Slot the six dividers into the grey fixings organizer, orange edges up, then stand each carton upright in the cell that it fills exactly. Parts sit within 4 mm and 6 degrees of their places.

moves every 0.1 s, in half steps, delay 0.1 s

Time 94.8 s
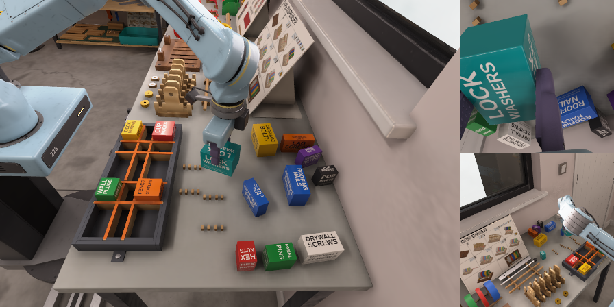C546 R498595349500600500543500590054e440523402

R416500412500580502500e509506481
R414498413500578502500e512510474
R415500416500578502500
R421502419500574502500
R437508436500558500500
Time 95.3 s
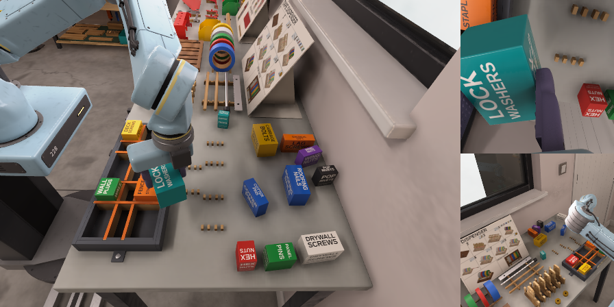C546 R475595325499600500593501536054e443524397

R455516454500542500500
R475534475500524502500e518536486
R490548491500508502500
R496540499
R498520500
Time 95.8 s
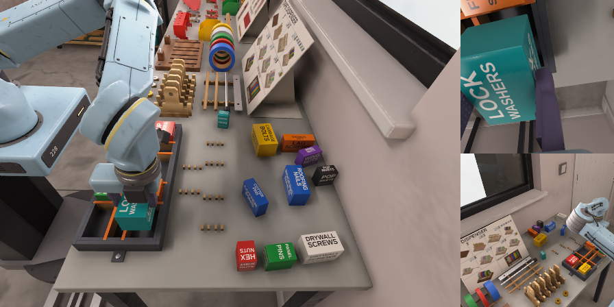C546 R465602314499600500600501502054e447531391

R500508500
hold
hold
hold
R500500500500502500500
R502504500
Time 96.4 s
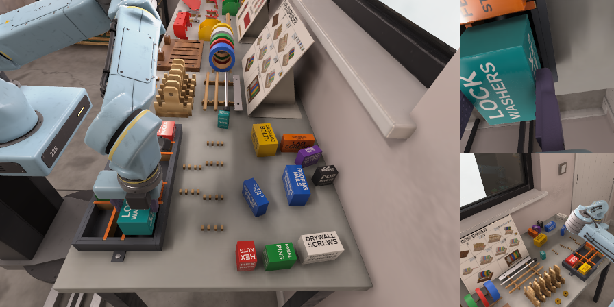C546 R464605314499600500600501502054e448533390

R502508500
R500510500
R500510500
R500510500
R500510500
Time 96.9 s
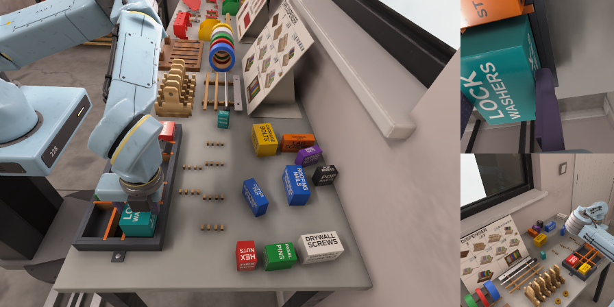C546 R465608314499600500600501502054e448535390

R498508500
R500508500
R500510500
R500510500
R500508500
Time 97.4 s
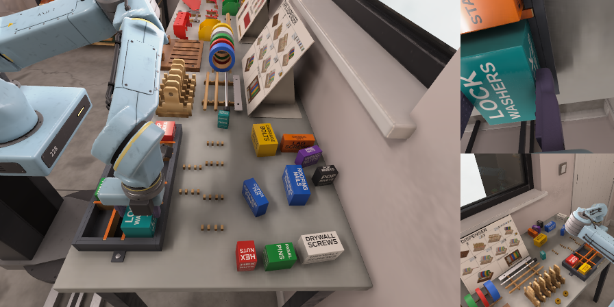C546 R465611314499600500600501502054e449536390

R500508500
R500510500
R500510500
R500508500
R500508500500500500510
